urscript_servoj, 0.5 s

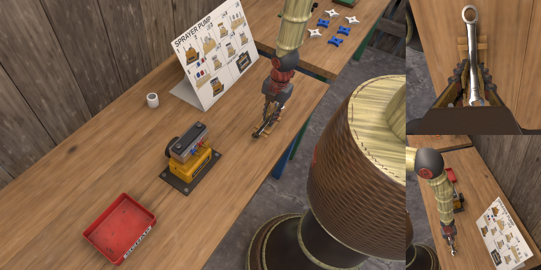R joints 42 41 49 91 -5 -1 -106, 333 -271 37, 0 0 -100, 93 -36 0, 17. Torso joints 453. Camera 354 503 902, 18 -58 -80, -96 -29 0
servoj([0.7329, 0.7131, 0.8603, 1.5872, -0.0838, -0.0192, -1.8500])
rq_move(222)
set_torso([0.453])

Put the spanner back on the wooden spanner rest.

servoj([0.7339, 0.7281, 0.8792, 1.5561, -0.0737, -0.0227, -1.8612])
rq_move(255)
